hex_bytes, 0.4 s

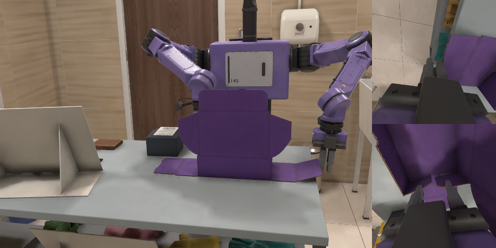R 42 412 1222, -1 100 -5, -24 -5 -97, 53. L 423 469 1130, -7 100 2, -97 -7 23, 12. Base. Camera 493, -1 26 96, 100 4 0

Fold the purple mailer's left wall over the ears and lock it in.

8008008008008008006DC7FD8D072258A8067FEDEA800800800
